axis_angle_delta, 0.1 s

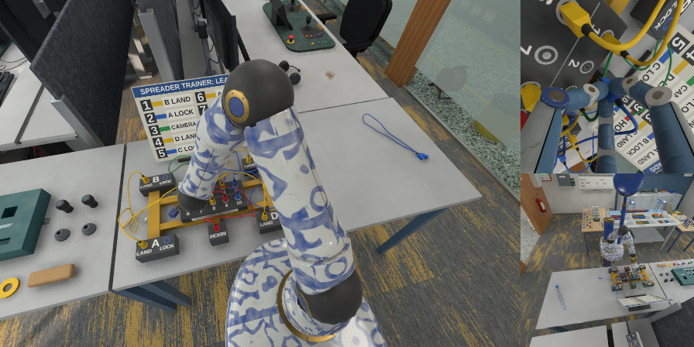R 481 250 904, 64 11 -76, 75 12 64, 6, tips 0 -8 144, 11 5 146, -12 5 146. Base. Camera 11 135 1585, 56 -13 -81, -23 -97 0

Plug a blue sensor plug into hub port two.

position: 0.0 -0.1 0.0; rotation: -0.35 -0.51 0.79 0.1; gripper: 0.0; thumb: 0.0 0.1 -0.1; index: -2.0 -0.3 -1.1; middle: 2.0 -0.4 -1.1
base: 0.0 0.0 0.0
